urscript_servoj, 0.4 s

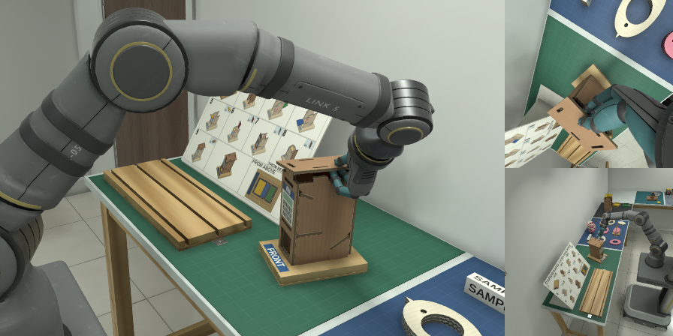R joints 26 35 8 75 39 76 75, 569 -14 171, 27 94 -19, -4 -19 -98, 1, tips 13 32 104, 18 46 105, 3 46 105. Torso joints 486. Base. Camera 34 -547 473, 52 76 -38, 83 -56 3
servoj([0.4559, 0.6040, 0.1433, 1.3081, 0.6767, 1.3326, 1.3092])
rq_move(251)
set_thumb([0.013, 0.032, 0.104])
set_index([0.018, 0.046, 0.105])
set_middle([0.003, 0.046, 0.105])
set_torso([0.486])
set_base([0.000, 0.000, 0.0000])

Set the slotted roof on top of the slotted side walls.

servoj([0.4560, 0.6057, 0.1439, 1.3162, 0.6779, 1.3248, 1.3034])
rq_move(255)
set_thumb([0.013, 0.041, 0.102])
set_index([0.018, 0.041, 0.103])
set_middle([0.004, 0.042, 0.104])
set_base([0.000, 0.000, 0.0001])
